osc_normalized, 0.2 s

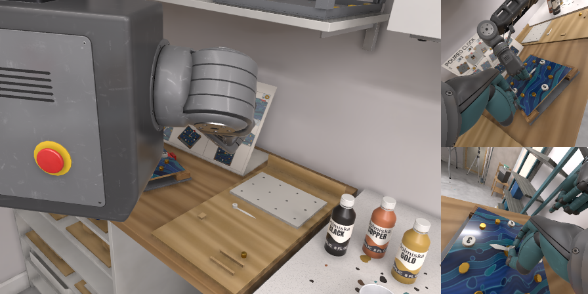R 540 48 947, -5 0 -100, -38 93 2, 2, tips 21 32 109, 19 54 110, 7 45 63, -10 43 56. L 540 186 1035, 1 0 -100, -39 92 0, 0, tips 21 -44 80, 18 -48 125, 7 -44 74, -10 -40 66. Base. Camera -474 -300 1522, 89 8 -45, 12 -99 6

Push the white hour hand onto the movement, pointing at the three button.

[-0.010, -0.015, -0.049, 0.000, 0.000, 0.000, 0.99, 0.000, 0.000, 0.000, 0.000, 0.000, 0.000, 0.000, 0.000, 0.000, 0.000, 0.000, 0.000, 0.000, 0.000, 0.000, 0.000, 0.000, 0.000, 1.00, 0.000, 0.000, 0.000, 0.000, 0.000, 0.000, 0.000, 0.000, 0.000, 0.000, 0.000, 0.000, 0.000, 0.000, 0.000]
